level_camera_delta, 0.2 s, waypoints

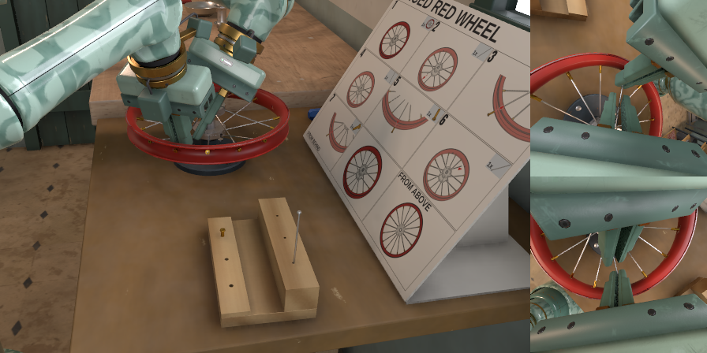R -106 331 667, 11 94 33, 95 0 -31, 3. L -94 328 702, -46 83 -30, -89 -42 19, 10. Base. Camera 406, 2 50 87, 100 -3 0

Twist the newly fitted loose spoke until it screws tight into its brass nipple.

R500500498500500500497 L499498499511493532500 B500500500
